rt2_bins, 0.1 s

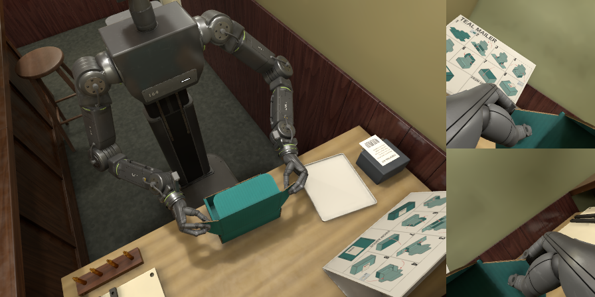R 558 -104 1020, 68 70 -21, 73 -68 9, 0, tips 14 30 104, 19 41 105, 4 41 104, -10 39 102, -22 41 92. L 582 162 1020, 53 -82 -21, -85 -52 -9, 0, tips 13 -32 104, 14 -43 105, 4 -43 105, -11 -42 103, -24 -46 91. Base. Camera 887 -135 1818, -55 20 -81, 47 88 -10

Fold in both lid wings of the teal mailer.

0 124 130 127 129 128 115 255 128 128 128 128 128 128 128 128 128 128 128 128 128 128 128 125 127 128 127 128 141 255 128 128 128 128 128 128 128 128 128 128 128 128 128 128 128 128 128 128
